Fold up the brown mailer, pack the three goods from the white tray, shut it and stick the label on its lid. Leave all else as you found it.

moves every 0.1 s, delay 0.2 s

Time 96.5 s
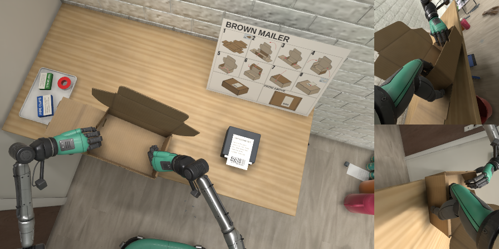C575 R478746287489582556403504475006t519539624i519564624m504557623r488562621l472562609e539705194 L417726294511594532402515490040t515481625i521426625m504426625r488426622l473424609e383713202

R500502496499495498500t492517493i502491498
R500502496500495498500
hold
hold
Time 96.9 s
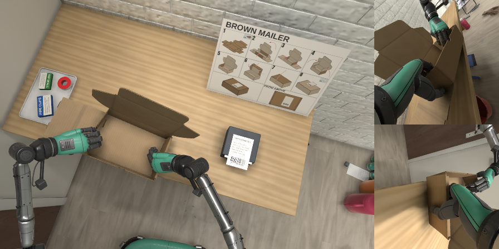C575 R477746286487582555405506469006t519539624i519564625m504557623r488562621l472562609e539705194 L417726294511594532402515490039t516480625i521426625m504426625r488426622l473424609e383713202

Rt490517493 L499510501t499499499m500499500r500499500l500499500
L497519502t499505499i500494500m500494500r500493500l500493500
L496524503t498513499i500489500m500488500r500488500l500488500
L497524503t498516500i500489500m500489500r500489500l499487499
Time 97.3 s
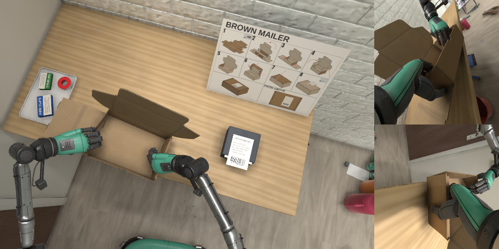C575 R477746286487582555405506468006t520539624i520564625m504557623r488562621l472562609e539704194 L416728294511594532402515490039t516479624i521425625m504425625r488425622l473423609e383714202

L499524503499500501500t499516500i500493500l497491499
R501504498t489520492 L500523503t500512500l496494499
L500522503t501508500l494496499
L500522503
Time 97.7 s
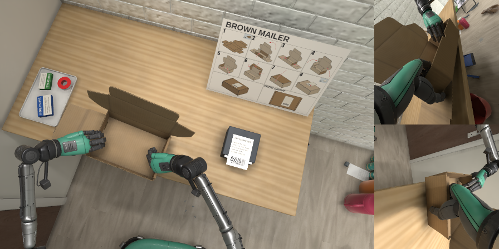C575 R477745286491584554405508471008t520536625i520561624m504557623r488562621l472562609e538704195 L415737295511594532402515490066t513495624i521413625m504413625r488412622l477411609e384715201

L500519503t502503500l493497499
L498517501t503494501i500502500m500501500l495498500
L494512498t503484501i500506500m500503500l495498500
L488507496t503476500i500511500m500505500l496499500
